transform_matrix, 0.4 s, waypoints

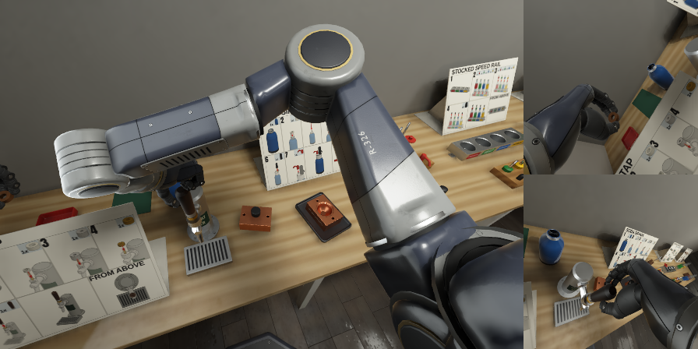R 450 54 319, 0 0 -100, 78 -63 0, 38, tips 15 20 125, 24 73 126, 6 73 126, -10 40 65, -22 39 58. L 493 364 377, 32 12 -94, -89 39 -25, 14, tips 15 -31 124, 24 -60 125, 6 -60 126, -10 -43 56, -22 -42 51. Base. Head -17 49. Camera 108 -21 726, 63 -20 -75, -30 -95 0
right matrix: 0.630 0.777 0.002 0.450 0.777 -0.630 -0.004 0.054 -0.002 0.004 -1.000 0.319; gripper: 0.038; thumb: 0.015 0.020 0.125; index: 0.024 0.073 0.126; middle: 0.006 0.073 0.126; ring: -0.010 0.040 0.065; little: -0.022 0.039 0.058
left matrix: -0.338 -0.886 0.319 0.493 -0.912 0.392 0.122 0.364 -0.233 -0.249 -0.940 0.377; gripper: 0.014; thumb: 0.015 -0.031 0.124; index: 0.024 -0.060 0.125; middle: 0.006 -0.060 0.126; ring: -0.010 -0.043 0.056; little: -0.022 -0.042 0.051
base: 0.000 0.000 0.000
head: -0.302 0.849

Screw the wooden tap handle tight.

right matrix: 0.338 0.941 0.001 0.450 0.941 -0.338 -0.006 0.054 -0.005 0.003 -1.000 0.319; gripper: 0.039; ring: -0.010 0.040 0.066; little: -0.021 0.039 0.059
left matrix: -0.343 -0.883 0.319 0.492 -0.910 0.397 0.118 0.364 -0.231 -0.250 -0.940 0.378; gripper: 0.000; thumb: 0.017 -0.042 0.121; index: 0.022 -0.055 0.123; middle: 0.006 -0.057 0.124; ring: -0.010 -0.042 0.056; little: -0.021 -0.041 0.052
head: -0.299 0.848
